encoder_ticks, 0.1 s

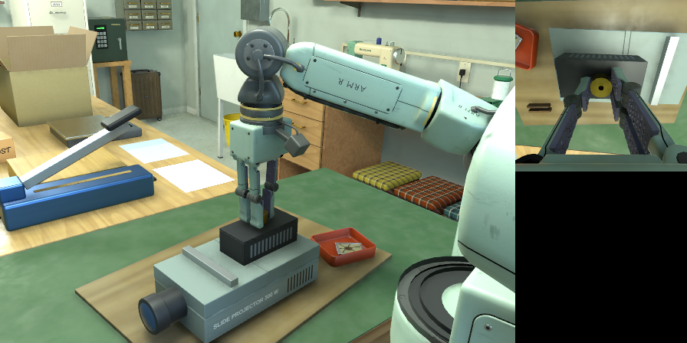R joints 83 108 -66 108 -64 106 -144, 602 -177 148, 0 0 -100, 7 100 0, 25. Torso joints 586. Base. Camera 173 327 471, 61 -71 -36, -75 -66 2
2998,3278,1301,3277,1316,3255,411,25,586,0,0,2048

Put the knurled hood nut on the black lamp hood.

3019,3324,1270,3277,1346,3210,697,17,585,0,0,2048
